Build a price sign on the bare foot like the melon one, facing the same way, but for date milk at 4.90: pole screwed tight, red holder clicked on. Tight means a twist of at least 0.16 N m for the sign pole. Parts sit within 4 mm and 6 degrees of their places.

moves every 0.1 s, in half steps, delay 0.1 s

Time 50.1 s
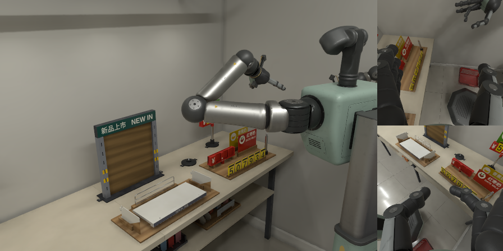C520 R662609638412548503498489599031t500474645i523603629m500523646r477603629e771614592 L587578605553552567576506435126t500576645i523426647m500426647r477426647e502580515

R499454496e502452500 L500454498e500456500
R499458496e500458500 L500458498e500460502
R500456498e500456502 L501456496e500458502
R500456498e500454500 L501456496e500458500
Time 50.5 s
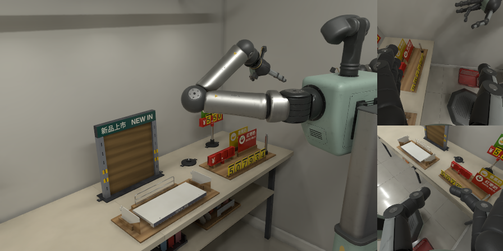C520 R662598639413548503498489599031t500474645i523603629m500523646r477603629e771604592 L588568605553552567576506435126t500576645i523426647m500426647r477426647e502571515

R501456496e500454500 L501456496e500458500
R501458496e500456500 L501458496e500458500
R501462496e500460498 L501464496e500462498
R500472498e501466496 L498472498e499468496
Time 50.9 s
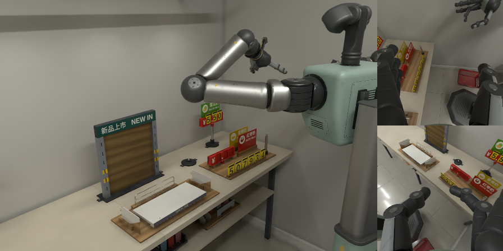C520 R662591638412548503498489599031t500474645i523603629m500523646r477603629e771595591 L588560605553552567576506435126t500576645i523426647m500426647r477426647e501562515

R500482498e500478498 L498482498e500480498
hold
L501496496
hold
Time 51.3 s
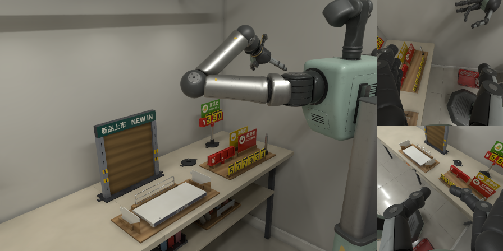C520 R662589638413548503498490599031t500474645i523603629m500523646r477603629e771593591 L587558605553552567576506435126t500576645i523426647m500426647r477426647e501559514

hold
R501496496
hold
R499498496
R498500498502498500500
R496502499504496499500
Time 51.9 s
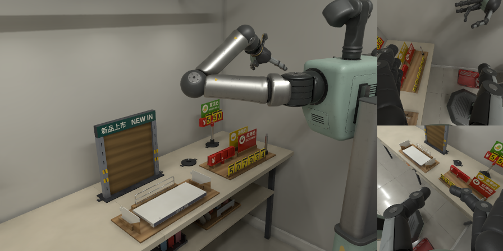C520 R661589638412548503498489599031t500474645i523603629m500523646r477603629e771593591 L588558605553552567576506435126t500576645i523426647m500426647r477426647e501559515

R494504499506496499500e499492508
R492506501507494497500e496498512
R490510500509492497500e493496517
R487512504511490496500e495494517
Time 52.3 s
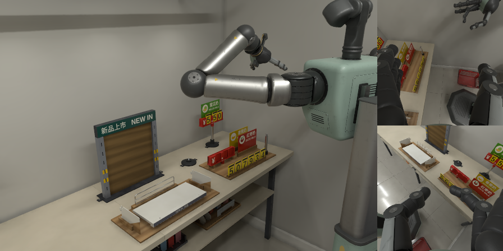C520 R660590639413549502493485599031t500474645i523603629m500523646r477603629e770592593 L588558605553552567576506435126t500576645i523426647m500426647r477426647e501559514

R487516504513490496500e495492517
R487518504515488494500e495490519
R485522504517486493500e495488519
R485524506519486493500e492486523
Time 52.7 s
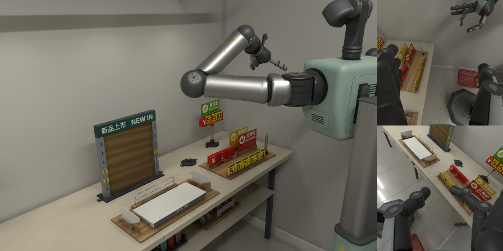C520 R657594640415553499484476596031t500474645i523603629m500523646r477603629e769590597 L588558605553552567576506435126t500576645i523426647m500426647r477426647e501559515

R487528506520484491500e492486523
R489532508520484491500e492482525
R492536509522482489500e494480521
R494540509524480488500e494478521
